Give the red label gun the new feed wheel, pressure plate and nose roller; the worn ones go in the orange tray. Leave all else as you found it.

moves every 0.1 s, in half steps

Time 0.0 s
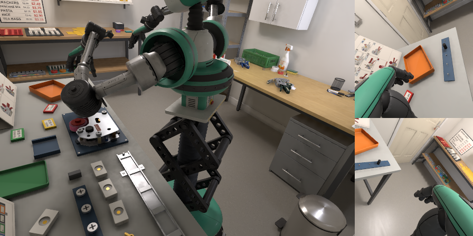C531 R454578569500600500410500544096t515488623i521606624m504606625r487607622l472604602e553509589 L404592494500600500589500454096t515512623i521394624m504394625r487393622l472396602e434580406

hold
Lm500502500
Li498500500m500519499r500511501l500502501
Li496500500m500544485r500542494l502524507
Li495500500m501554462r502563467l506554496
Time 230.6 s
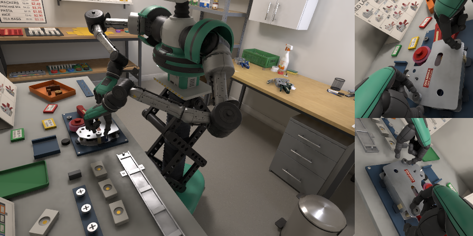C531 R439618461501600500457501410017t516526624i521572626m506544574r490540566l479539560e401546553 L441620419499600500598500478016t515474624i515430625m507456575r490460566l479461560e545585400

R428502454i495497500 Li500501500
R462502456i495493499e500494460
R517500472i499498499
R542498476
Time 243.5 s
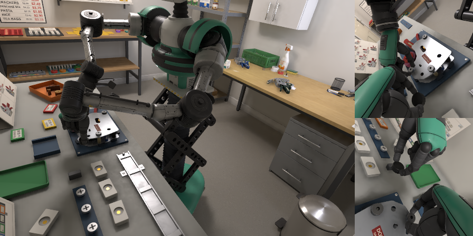C531 R425619420498600498463497407007t515531624i515561625m506545563r490543556l478542551e407543521 L435612396500600499546499411013t516473624i515434625m507455563r490457556l478458551e520576397

R498502502t503510497i501491497
Rt501504499i501497499
R500504502t499500500i500501500
Rt499499500i500501500
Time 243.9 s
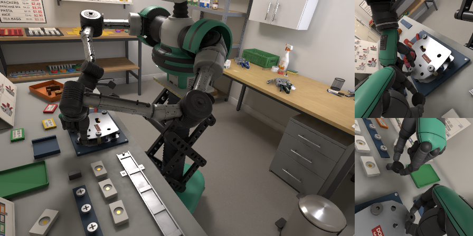C531 R424619420497600498463497407009t515530624i516562625m506545563r490543556l478542551e407543521 L435612396500600499546499411013t516473624i515434625m507455563r489457556l478458551e520576397

Rt500498500i500501500
Rt500497500i500502500
Rt500494500i500506500m500500502r500499501l500499501
R500498500t500494500i499507500m500501504r500499502l500498504
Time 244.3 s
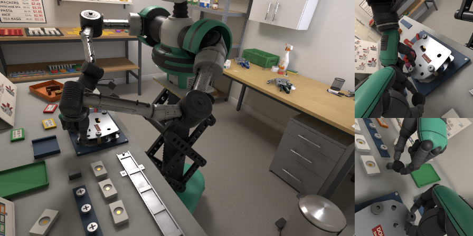C531 R424619420497600498463497407014t515527624i516566625m506545563r490543556l478541551e407543521 L435612396500600499546499411013t516473624i515434625m507455563r489457556l478458551e520576397

Rm500500506r500498506l500499503
Rm500500506r500499504l501499505
R500498502500498498500
R501498508500484498500m500498505r500500502l501499504
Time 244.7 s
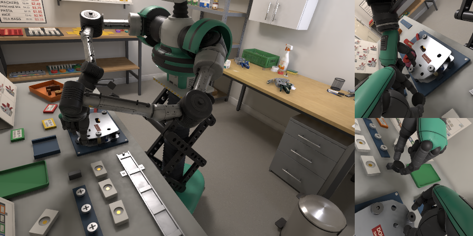C531 R424619420498600498463498407021t515523624i515571625m506545570r490541561l479539557e407543521 L435612396500600499546499411013t516473624i515434625m507455563r489457556l478458551e520576397

R503498517502470498500l500500502
R504500523502462498500r500500502l500500502
R503498523503464496500r500500502 Lt500486496i502514496
R497500522502476498500r500500502e493486521
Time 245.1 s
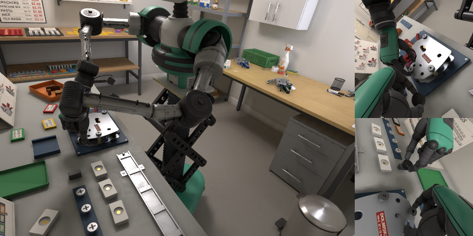C531 R425619424499600499486499401022t515522624i514576626m506543574r490541564l479539559e405542526 L435612396500600499546499411013t515473624i515434625m507455563r489457556l478458551e520576397

R490500525i501495499r500500502
R490502527i501491499
R490502527500500498500i502487499r500499501
R499502522i502485499
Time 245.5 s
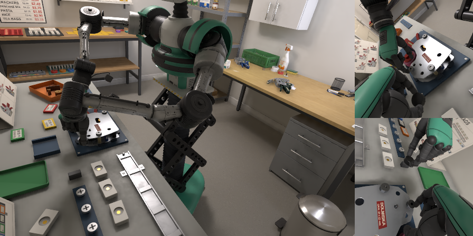C531 R422619427499600500490500401024t515522624i513580626m506543574r490541566l479539560e404540530 L435612396500600499546499411013t515473624i515434625m507455563r489457556l478458551e520577397

R505500517i503484498
R515500506i502489498
R517500497i501498500
R520500489i499505501
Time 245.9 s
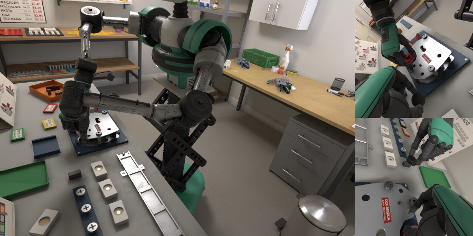C531 R424619429500600500490500400016t515522624i516564624m506543574r490540566l479539560e403541531 L435612396500600499546499411013t515473624i515434625m507455563r489457556l478458551e520576397

R519500485i499507501
R522500479i499510502
R518500475i499513502
R510500473i498516503
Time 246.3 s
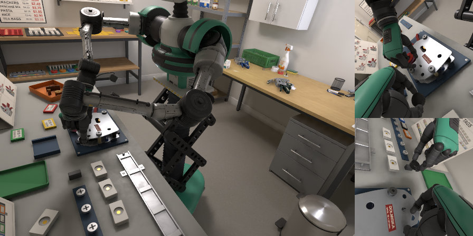C531 R428619427500600500490500400015t515523624i516562624m506543574r490540566l479539560e404541528 L435612396500600499546499411013t515473624i515434625m507455563r489457556l478458551e520576397

R502502476i498517502
R492502485i498511501
R490500496i500501500
R485498506i500494500e499492504
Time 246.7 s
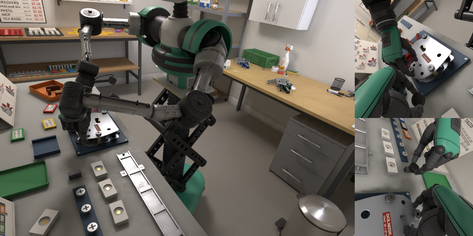C531 R428619423500600500490500400024t515522624i514579626m506543574r490540566l479539560e405542525 L435612396500600499546499411013t515473624i515434625m507455563r489457556l478458551e520577397

R484498512i501493499
R481498517
R480502521i500493499
R482500525i500489499
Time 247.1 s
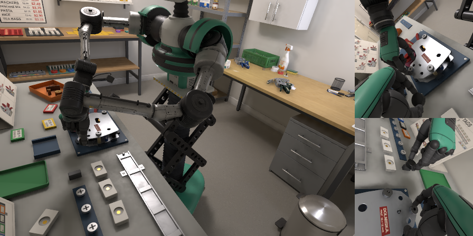C531 R425619425500600500491500400025t515522624i515581626m506543574r490540566l479539560e404541528 L435612395500600499546499411013t515473624i515434625m507455563r489457556l478458551e520576397

R485500528i500486499
R496500526i501483498
R507500517i502483498
R515498504i502490499
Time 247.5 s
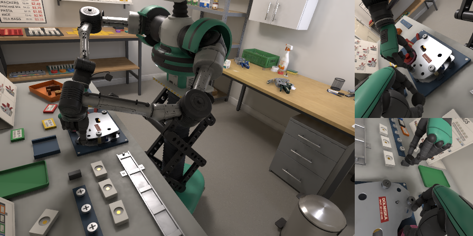C531 R423619430500600500490500400018t515522624i515567624m507543574r490540566l479539560e403541532 L435612396500600499546499411013t515473624i515434625m507455563r489457556l478458551e520576397

R517500497i500501501
R518500489i500506501
R519500485i499507501
R520500479i499510501
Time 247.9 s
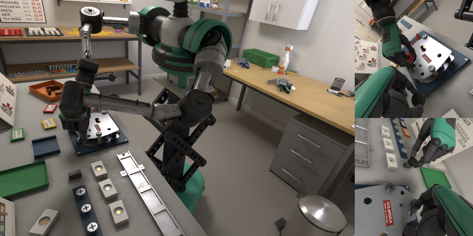C531 R426619428500600500490500401015t515523624i516562624m507543574r490540566l479539560e404541530 L435612396500600499546499411013t515473624i515434625m507455563r489457556l478458551e520576397

R518500475i499513502
R512502474i499516502
R504502476i498518503
R492502485i498513501
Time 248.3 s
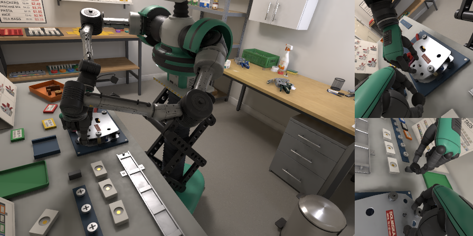C531 R429619424500600500490500400022t515523624i515575626m506543574r490540566l479539560e405542525 L435612396500600499546499411013t515473624i515434625m507455563r489457556l478458551e520576397

R489500494i499501500e503490492
R485498506i500494500e500490502
R484498512i501493500e496494510
R483498518e493498517
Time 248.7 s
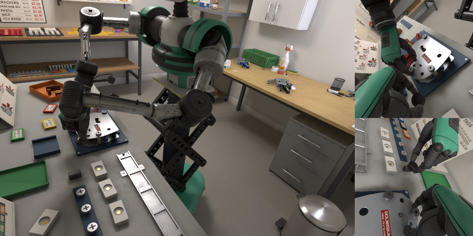C531 R427619424500600500490500400023t515522624i514577626m506543574r490540566l479539560e405541526 L435612396500600499546499411013t515473624i515434625m507455563r489457556l478458551e520576397

R480500521i500493499e490502525
R480500525i500490499e492498523
R483502528i500486498e492498523
R496500526i501483498
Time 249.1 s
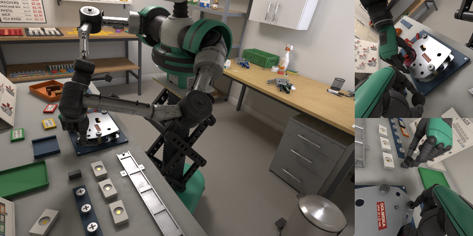C531 R422619427500600499490499400024t515522624i513579626m506543574r490540566l479539560e404540530 L435612395500600499546499411013t515473624i515434625m507455563r489457556l478458551e520576397

R507502519i502484498
R515498506i502489498
R517498497i501500500
R520500489i499506501
